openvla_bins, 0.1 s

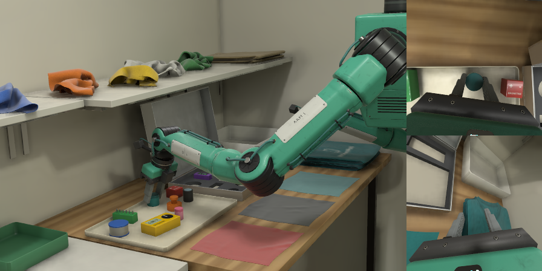R 343 15 2104, -32 43 84, 23 -83 51, 49. L -156 188 1763, -24 86 44, 64 -19 74, 38. Base. Camera 585, -4 -98 -21

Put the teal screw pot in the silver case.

128 128 128 128 128 128 113 128 126 128 128 128 128 73 128 128 128
